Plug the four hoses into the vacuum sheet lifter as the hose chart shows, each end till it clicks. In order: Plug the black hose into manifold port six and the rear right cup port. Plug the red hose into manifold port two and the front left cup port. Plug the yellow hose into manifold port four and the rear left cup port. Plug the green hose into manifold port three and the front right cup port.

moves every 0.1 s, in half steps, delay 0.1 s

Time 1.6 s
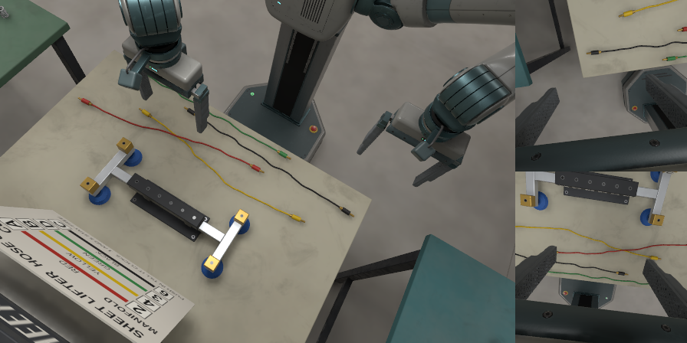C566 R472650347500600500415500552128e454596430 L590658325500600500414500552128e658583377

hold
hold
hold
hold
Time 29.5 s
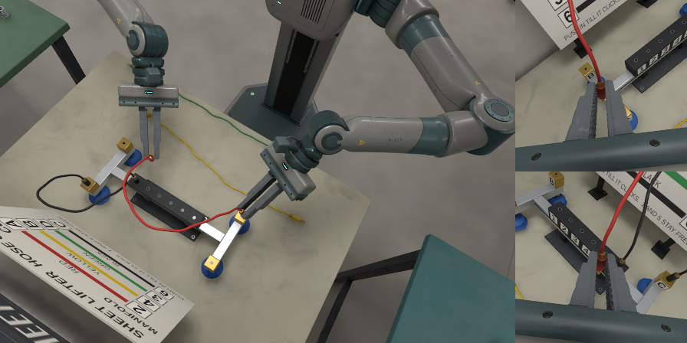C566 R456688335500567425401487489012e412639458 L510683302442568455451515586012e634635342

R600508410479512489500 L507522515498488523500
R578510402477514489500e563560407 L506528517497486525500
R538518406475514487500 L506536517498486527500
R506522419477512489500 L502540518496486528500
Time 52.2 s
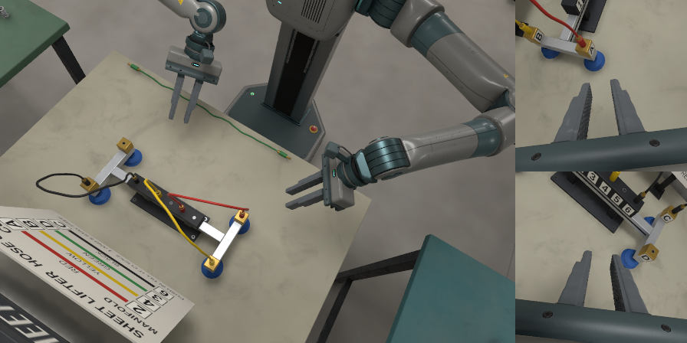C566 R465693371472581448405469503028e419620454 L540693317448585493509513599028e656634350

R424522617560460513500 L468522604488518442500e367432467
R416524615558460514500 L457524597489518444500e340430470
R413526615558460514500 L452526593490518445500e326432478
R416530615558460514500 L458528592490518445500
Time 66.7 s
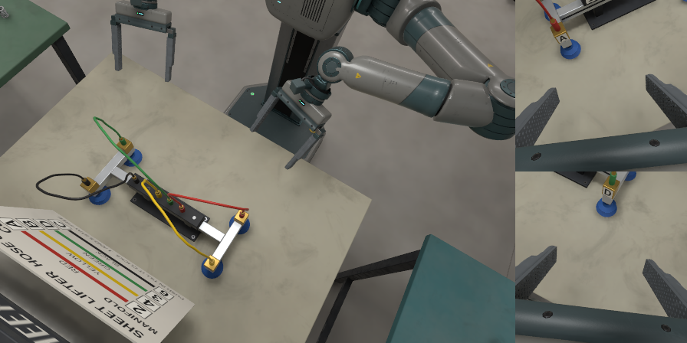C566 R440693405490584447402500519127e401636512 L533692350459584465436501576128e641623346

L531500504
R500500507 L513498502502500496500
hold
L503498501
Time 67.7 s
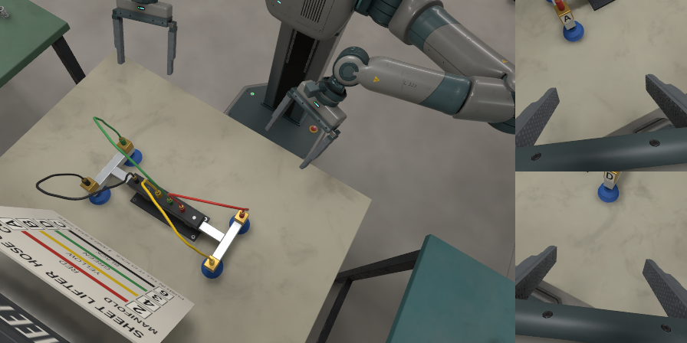C566 R441693408491586451402500519127e401636513 L538692351462587468437500577128e645622348

hold
hold
hold
hold
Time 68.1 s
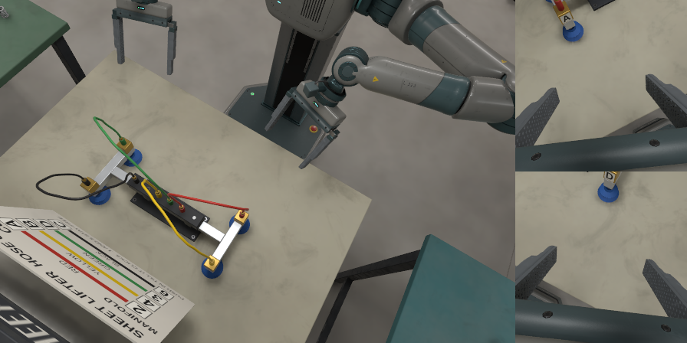C566 R441693408491586451402500519127e401636513 L538692351462587468437500577128e644622347

hold
hold
hold
hold
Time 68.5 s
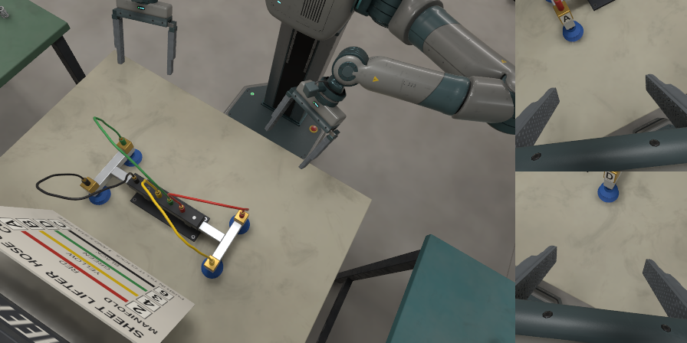C566 R441693408491586450402500519127e401636513 L538692351462587468437500577128e644622347

done
